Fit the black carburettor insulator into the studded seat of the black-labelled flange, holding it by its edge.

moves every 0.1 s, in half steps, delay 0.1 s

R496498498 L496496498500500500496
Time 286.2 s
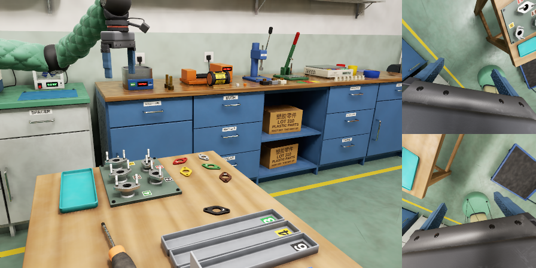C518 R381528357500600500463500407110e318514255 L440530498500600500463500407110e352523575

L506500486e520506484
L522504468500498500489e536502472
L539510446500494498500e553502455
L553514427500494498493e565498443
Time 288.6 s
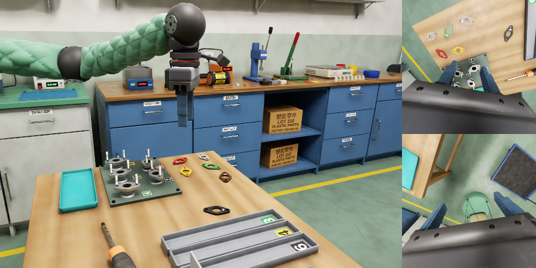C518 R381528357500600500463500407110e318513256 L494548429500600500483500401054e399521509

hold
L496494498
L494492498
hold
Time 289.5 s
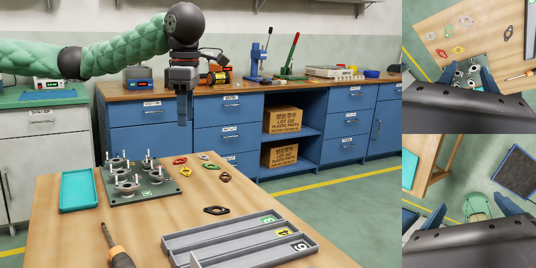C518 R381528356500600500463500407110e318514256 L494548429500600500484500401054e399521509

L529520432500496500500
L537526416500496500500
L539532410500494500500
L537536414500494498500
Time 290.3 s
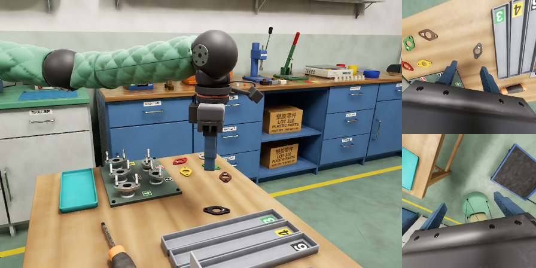C518 R381528356500600500463500407110e319513256 L510566397499600500492500400054e406523467

L506558480500496498500e495510432
R498496502 L500540490
L498520498
hold
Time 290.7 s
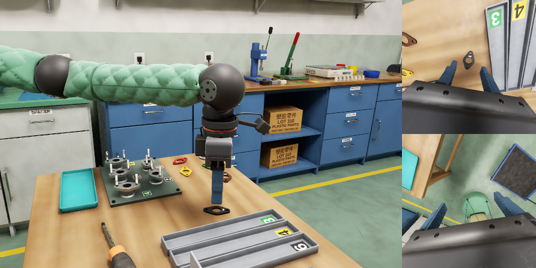C518 R381528356500600500463500407110e319513256 L512578393499600500494500400054e405526462

hold
L496496498
L496500498500500500490
R496498498 L496512500
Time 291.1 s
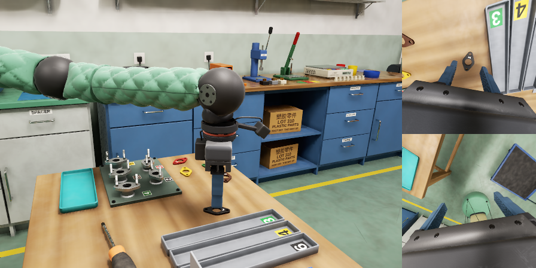C518 R381528356500600500463500407110e319513256 L512578392500600500494500400054e405526462

L496524502
L496528502
L496522500
L496512500
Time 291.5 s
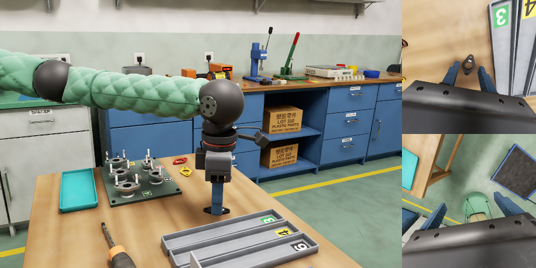C518 R381528356500600500463500407110e318513256 L512584393499600500494500400044e404528461

R498496500 L496506500
hold
L496498500
L496498500500500498460
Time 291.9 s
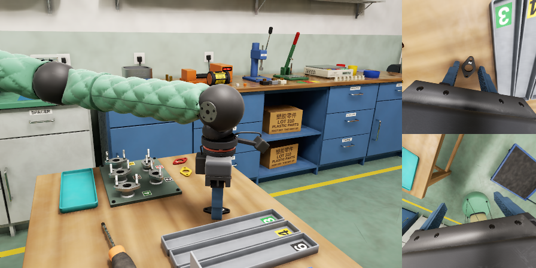C518 R381528356500600500463500407110e318513256 L512586393500600500494500400044e404529461

L496498500500500498460
L496498500500500500460
L496498500500500500490
L496498500500500500490
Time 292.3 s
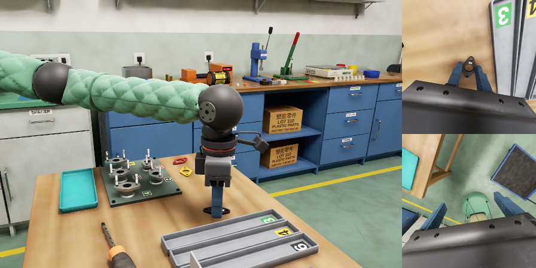C518 R381528356500600500463500407110e318513256 L512586393500600500494500400031e404529461

L496498500500500500490
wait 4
L496482500
L494464502500502500500
L494440502500514500500
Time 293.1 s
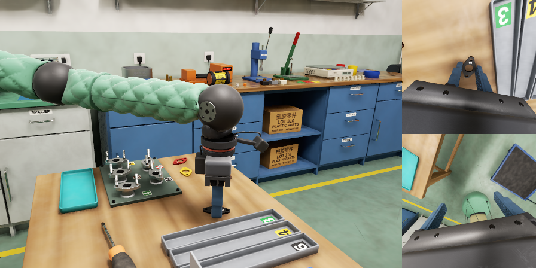C518 R381528356500600500463500407110e318513256 L512585393500600500494500400031e404529461

L494424502500528500500
L488422504500534500500
L478436514500534500500e506474506
L462458528500536500500e502492540
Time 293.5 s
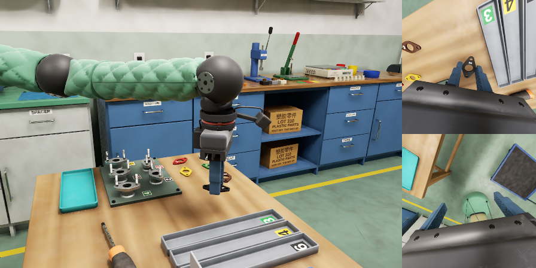C518 R381528356500600500463500407110e318513256 L511571393500600500477500403031e405524465

R498498502 L446476539498536502500
L437490545498538502500
L435498547500538502500
L435500545500538502500
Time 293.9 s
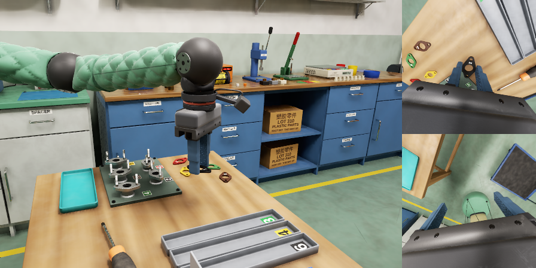C518 R381528357500600500463500407110e318513256 L499565402501600500447500415031e403526488

L434500541500536502500
L438500541500534502500e485510558
L446502535500532502500
L460508524500526502500
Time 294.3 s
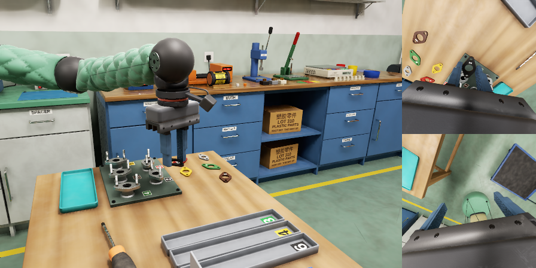C518 R381528357500600500463500407110e318513256 L488566411501600500429500430031e400528502

L472512516500520500500
R498498496 L486506508500512500500
hold
hold
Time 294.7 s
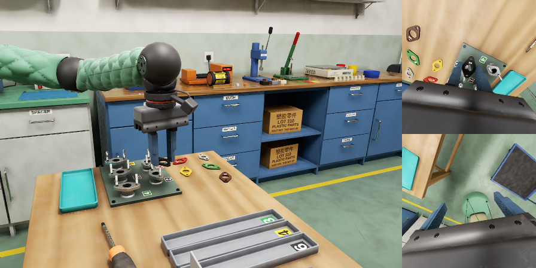C518 R381528356500600500463500407110e318514256 L482568415500600500419500442031e398530509

R496496500
hold
hold
hold
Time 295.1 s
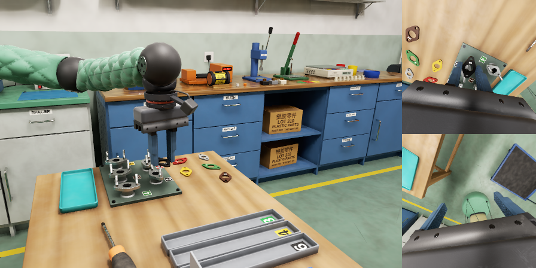C518 R381528357500600500463500407110e318513256 L482568415500600500419500442031e398530509

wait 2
L486500514
L474504530
L474504534
L478502526
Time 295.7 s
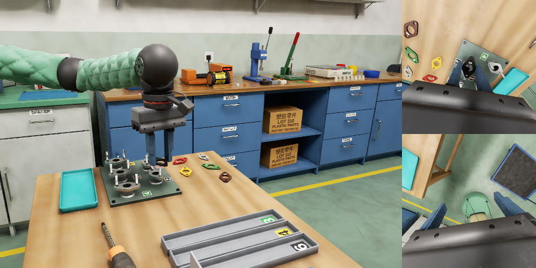C518 R381528356500600500463500407110e318513256 L480569418500600500419500442031e396531513

L486502516
L490504506
L496506502
L498504500
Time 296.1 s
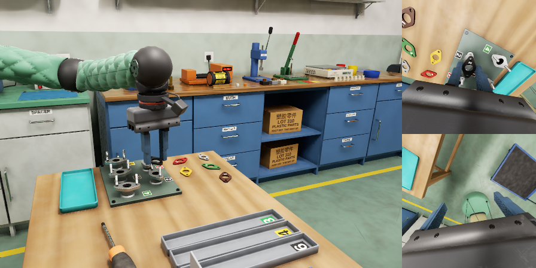C518 R381528356500600500463500407110e318514256 L477571422500600500419500442031e394532518

L498502500500498500500
L496500500
L496500500500502500500
L498498498500508500500
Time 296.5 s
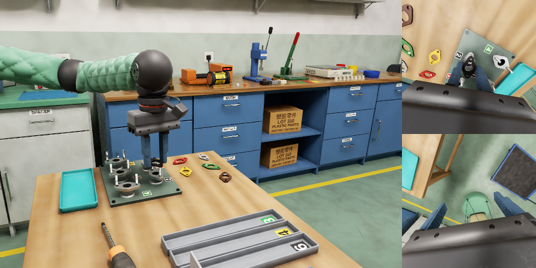C518 R381528357500600500463500407110e318513256 L477572422500600500419500441031e394532518

L498500498500504500500
L498502500500498500500
L498502500
hold
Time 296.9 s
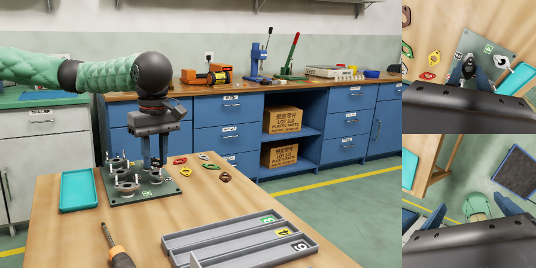C518 R381528356500600500463500407110e318513256 L477573422500600500418500443031e394533518

hold
hold
L498502498
L498510498
L498518498
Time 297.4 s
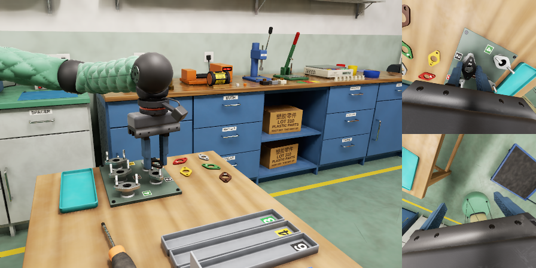C518 R381528356500600500463500407110e318513256 L477573422500600500418500443031e394533517

L496520498
L496524498502498500500
L496520498
L496510498500500500500
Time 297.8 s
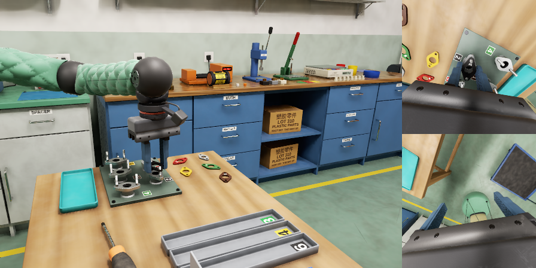C518 R381528356500600500463500407110e318514256 L477577422500600500419500442031e394534517

L496508498
hold
hold
L496502498500500500514
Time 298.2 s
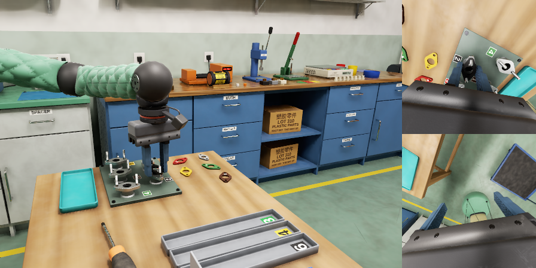C518 R381528356500600500463500407110e318514256 L477578422500600500419500442031e394535517

hold
hold
hold
L498494500
L498474500
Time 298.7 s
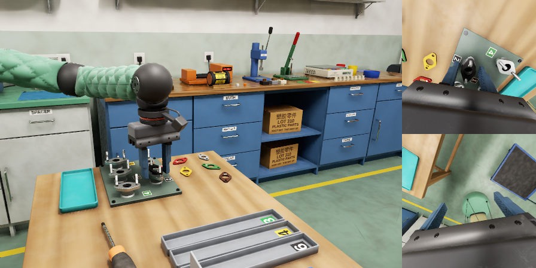C518 R381528356500600500463500407110e318514256 L477579422500600500419500442045e393535517

L496454498e510482486
L494432498e514472484
L494418500
L490414500
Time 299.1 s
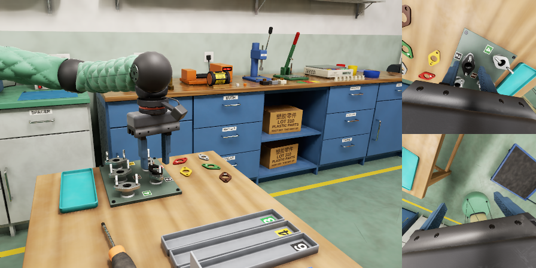C518 R381528356500600500463500407110e318513256 L477571422500600500419500442045e394531518

L484418498
L482432498
L484446500
L488468500
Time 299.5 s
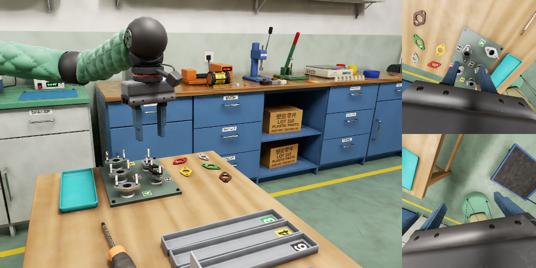C518 R381528356500600500463500407110e318513256 L474554422500600500419500442045e395525518

hold
hold
hold
hold
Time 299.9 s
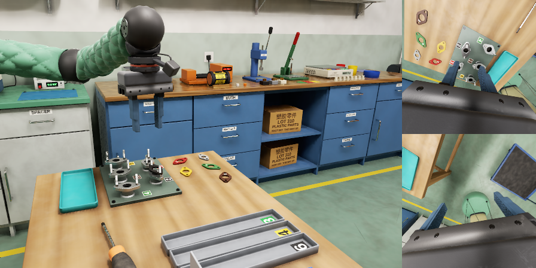C518 R381528356500600500463500407110e318513256 L473551422500600500419500442045e395524519

L502512498504500502500
L508532498506500504500
L514550496506502504500
L516560498506500504497e508516470
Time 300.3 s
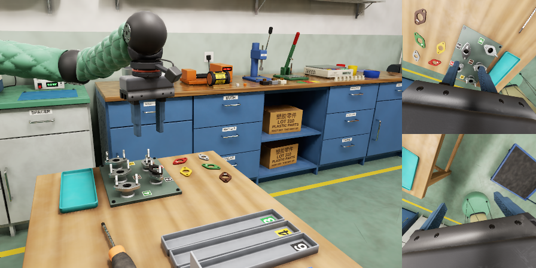C518 R381528356500600500463500407110e318513256 L474554422498600502418500442045e396525517

L508564498506500504500
L502554500504500502500
L498546502
L498534502
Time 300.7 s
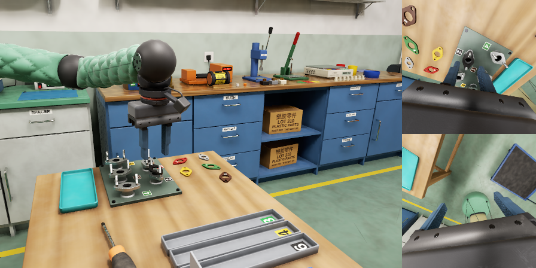C518 R381528356500600500463500407110e318513256 L477568422495600506418500442042e396529514

L498526502
L498516500
L496508500
L496504500
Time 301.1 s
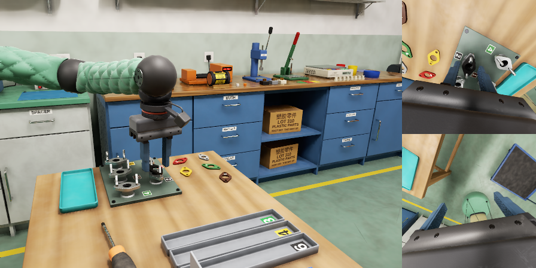C518 R381528356500600500463500407110e318514256 L477575422495600506418500442042e396532514

hold
hold
L498496498500500500460
L498498498500500500460
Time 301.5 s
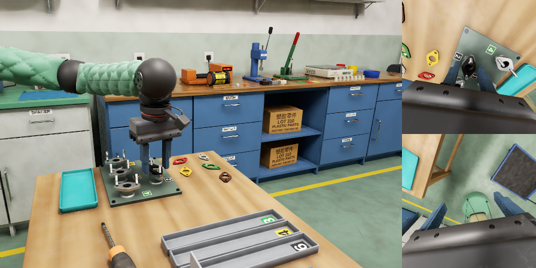C518 R381528356500600500463500407110e318514256 L477576422495600506418500442042e396532514

L496496498500500500463
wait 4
L496496498
hold
hold
L496496498498500498500
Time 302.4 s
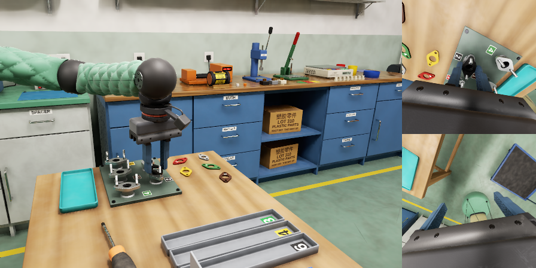C518 R381528356500600500463500407110e318513256 L477576422496600506418500442031e396532514

L496496498494500496500
L496496498492500494500
L496496500492500494500
L496500498
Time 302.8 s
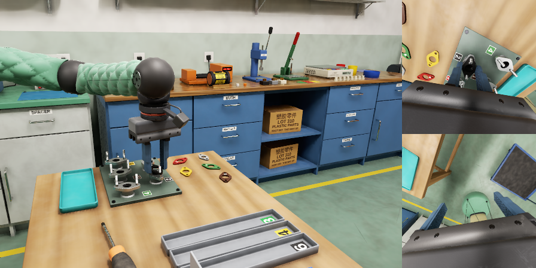C518 R381528356500600500463500407110e318514256 L477576422499600502418500442031e394533517

L496504498498500500500
L496506498
L496506498
L496506498
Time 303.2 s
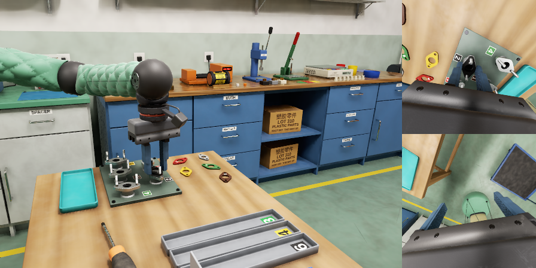C518 R381528356500600500463500407110e318514256 L477577422500600500418500442031e394534518

L496504498
L496502498
hold
hold
L496502500500500500514
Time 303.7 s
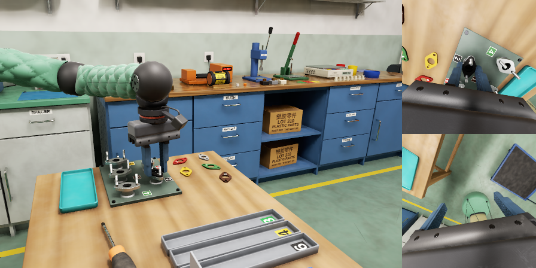C518 R381528356500600500463500407110e318514256 L477578422500600500418500442031e394534517

hold
hold
hold
L498484498
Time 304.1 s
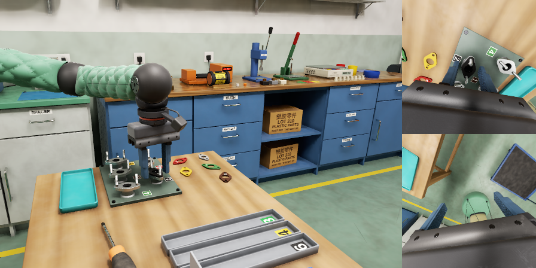C518 R381528356500600500463500407110e318514256 L477579422500600500418500442045e393535518

L498466498
L496442498
L496424500e512472486
L492412500e514466486
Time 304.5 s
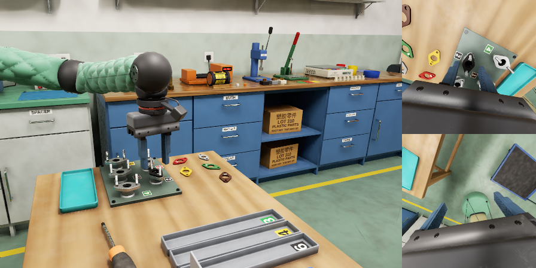C518 R381528356500600500463500407110e318513256 L477568422500600500418500442045e395530518

L486416500e512474486
L484422498e510480486
L482436498e508478490
L484456498e508486488
